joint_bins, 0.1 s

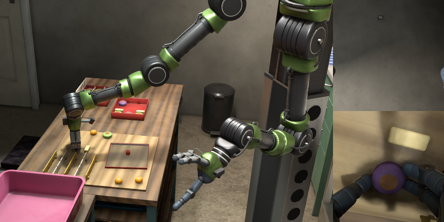R joints 11 40 35 -41 -78 -81, 653 -399 30, 0 0 -100, 16 99 0, 36, tips 0 -28 146, 12 25 147, -12 25 147. L joints 20 -15 135 0 -69 0, 531 384 334, 94 34 0, 0 0 -100, 126, tips 0 75 145, 12 -74 147, -12 -74 147. Torso joints 679. Base. Camera 946 1251 1023, -35 -82 -45, -92 38 3

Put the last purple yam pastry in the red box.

128 125 136 129 124 125 40 128 128 128 128 128 128 128 127 127 128 128 128 128 128 128 255 128 128 128 128 128 128 128 128 128 128 128 128 128
